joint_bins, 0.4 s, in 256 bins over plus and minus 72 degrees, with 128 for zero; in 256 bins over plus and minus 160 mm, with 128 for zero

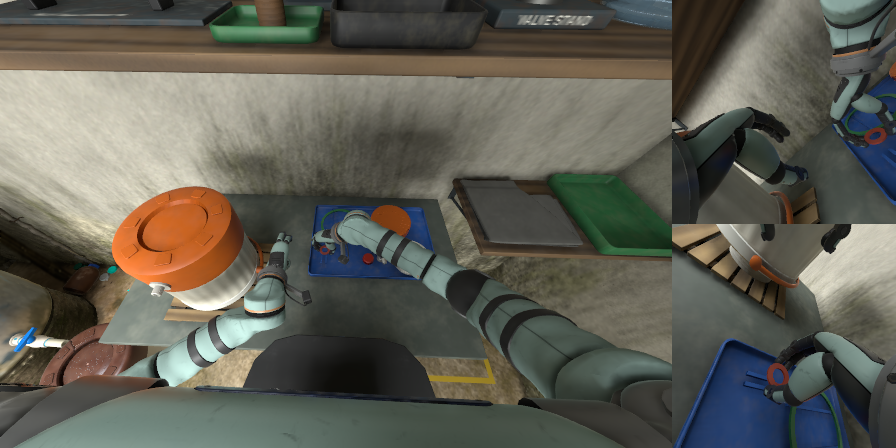R joints 41 11 -54 69 64 -56 -2, 451 58 846, 1 0 -100, 42 91 1, 29, tips 13 17 104, 20 59 105, 6 60 105. L joints 1 32 -48 125 -22 -79 93, 382 151 952, 56 5 -83, -83 -7 -56, 48, tips 13 -9 105, 20 -70 106, 5 -70 105. Torso joints 372. Base. Camera 78 4 1494, 60 3 -80, 4 -100 0

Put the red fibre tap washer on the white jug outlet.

118 148 134 163 113 121 147 81 128 128 128 128 128 128 128 128 128 130 126 127 126 131 129 126 154 128 128 128 128 128 128 128 128 128 128 128 128 128
